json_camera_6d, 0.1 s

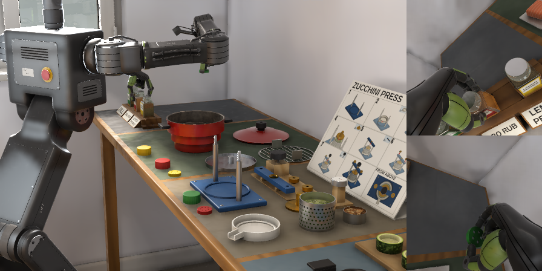R 2 -236 2408, 0 96 27, 14 -27 95, 20, tips 17 22 106, 17 72 107, 7 44 67, -10 42 60, -21 40 55. L -251 -153 2534, 1 95 31, -93 12 -34, 39, tips 15 -19 124, 25 -73 126, 6 -73 125, -11 -43 56, -22 -42 51. Base. Camera 611, -1 -96 -27
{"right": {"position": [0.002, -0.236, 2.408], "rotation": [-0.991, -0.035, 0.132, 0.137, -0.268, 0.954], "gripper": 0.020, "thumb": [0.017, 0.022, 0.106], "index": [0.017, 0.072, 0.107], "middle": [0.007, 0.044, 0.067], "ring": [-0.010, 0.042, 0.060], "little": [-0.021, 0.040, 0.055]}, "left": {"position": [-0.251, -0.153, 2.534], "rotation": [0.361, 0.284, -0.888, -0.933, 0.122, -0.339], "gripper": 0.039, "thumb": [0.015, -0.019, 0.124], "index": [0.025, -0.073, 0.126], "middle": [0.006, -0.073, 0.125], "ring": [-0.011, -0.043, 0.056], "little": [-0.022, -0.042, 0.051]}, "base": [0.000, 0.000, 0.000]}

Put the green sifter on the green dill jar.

{"right": {"position": [0.002, -0.236, 2.407], "rotation": [-0.991, -0.035, 0.132, 0.137, -0.268, 0.954], "gripper": 0.005, "thumb": [0.017, 0.026, 0.106], "index": [0.017, 0.069, 0.107], "middle": [0.007, 0.044, 0.067], "ring": [-0.010, 0.042, 0.060], "little": [-0.021, 0.040, 0.055]}, "left": {"position": [-0.251, -0.155, 2.533], "rotation": [0.360, 0.284, -0.889, -0.933, 0.121, -0.339], "gripper": 0.025, "thumb": [0.015, -0.018, 0.124], "index": [0.025, -0.074, 0.126], "middle": [0.005, -0.073, 0.125], "ring": [-0.011, -0.043, 0.057], "little": [-0.022, -0.042, 0.050]}, "base": [0.000, 0.000, 0.000]}
